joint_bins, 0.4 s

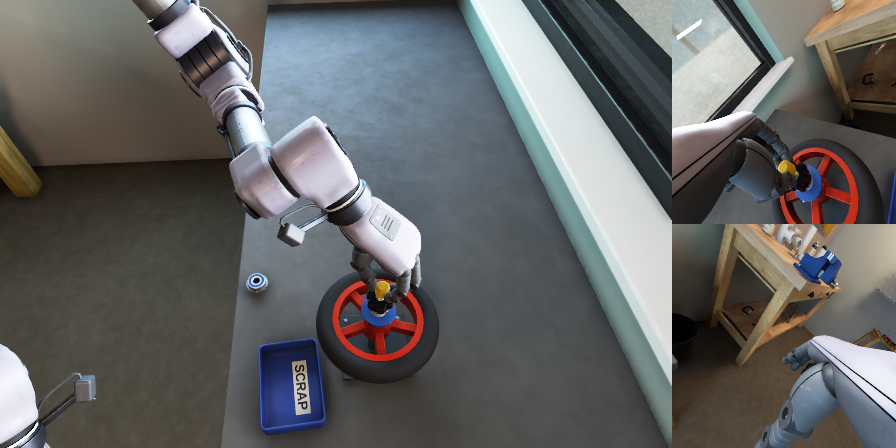R joints 52 -21 8 138 31 -137, 619 68 81, 0 0 -100, 100 0 0, 96, tips 15 -12 123, 26 105 124, 5 106 125, -16 106 122, -40 102 103. L joints 8 27 90 0 -72 48, 502 512 194, 0 1 -100, -71 -71 -1, 10, tips 14 -34 124, 22 -60 125, 5 -58 125, -12 -42 57, -28 -39 51. Torso joints 644. Base. Camera 789 349 735, -60 20 -77, 34 94 -1

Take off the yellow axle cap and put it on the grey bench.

129 128 126 127 128 129 255 128 128 128 128 128 128 128 128 128 128 128 128 128 128 128 128 131 135 131 120 128 0 128 128 128 128 128 128 128 128 128 128 128 128 128 128 128 128 128 128 128
